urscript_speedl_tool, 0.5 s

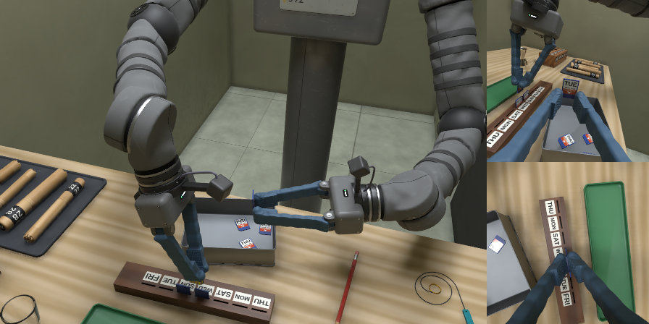R -75 525 406, 23 96 -18, -26 -12 -96, 1. L 31 493 509, -99 12 5, 5 0 100, 18. Camera 613, 0 61 79, 100 0 0

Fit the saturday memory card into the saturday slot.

speedl(in_tool([0.033, -0.008, 0.062, -0.03, 0.00, -0.01]), a=5) # right
rq_move(255) # right
speedl(in_tool([0.000, 0.000, 0.000, 0.00, 0.00, 0.00]), a=5) # left
rq_move(225) # left
